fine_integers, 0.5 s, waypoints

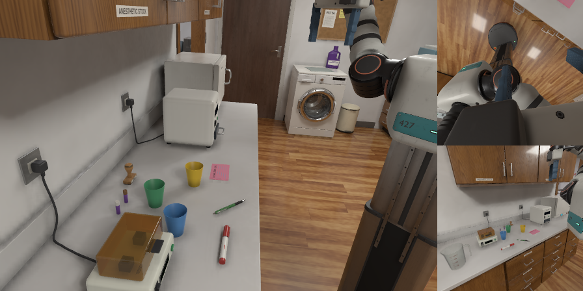R 158 -211 549, 1 2 -100, -2 -100 -2, 96. Camera 883 182 600, -58 -70 -43, -78 62 5
15807,-21078,54945,-31178,315,-139,9600

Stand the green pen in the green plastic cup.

28238,-20177,49704,-27048,5145,-112,9600
